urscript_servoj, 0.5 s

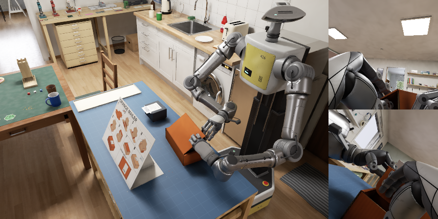R joints 48 17 -96 105 -37 -86 100, 512 133 93, 64 21 -74, 70 24 67, 54, tips 13 16 134, 25 85 136, 6 86 135, -11 85 131. L joints 23 32 -10 81 136 -67 -46, 599 145 152, -21 -94 -25, -60 33 -73, 2, tips 16 -32 133, 24 -49 134, 6 -51 134, -12 -52 131. Torso joints 804. Base. Camera 1136 894 992, -34 -73 -59, -90 43 -1
servoj([0.8353, 0.2911, -1.6777, 1.8407, -0.6422, -1.4999, 1.7381]) # right
rq_move(123) # right
set_thumb([0.013, 0.016, 0.134]) # right
set_index([0.025, 0.085, 0.136]) # right
set_middle([0.006, 0.086, 0.135]) # right
set_ring([-0.011, 0.085, 0.131]) # right
servoj([0.3976, 0.5598, -0.1662, 1.4117, 2.3759, -1.1765, -0.7947]) # left
rq_move(250) # left
set_thumb([0.016, -0.032, 0.133]) # left
set_index([0.024, -0.049, 0.134]) # left
set_middle([0.006, -0.051, 0.134]) # left
set_ring([-0.012, -0.052, 0.131]) # left
set_torso([0.804])
set_base([0.000, 0.000, 0.0000])

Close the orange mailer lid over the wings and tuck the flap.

servoj([0.8267, 0.2885, -1.7027, 1.8033, -0.6540, -1.4848, 1.7766]) # right
set_middle([0.006, 0.085, 0.136]) # right
set_ring([-0.012, 0.087, 0.132]) # right
servoj([0.3791, 0.5443, -0.1661, 1.3918, 2.3645, -1.2048, -0.8393]) # left
rq_move(255) # left
set_thumb([0.009, -0.068, 0.117]) # left
set_index([0.020, -0.035, 0.126]) # left
set_middle([0.005, -0.043, 0.130]) # left
set_ring([-0.011, -0.049, 0.129]) # left
set_torso([0.805])
set_base([0.000, 0.000, -0.0002])
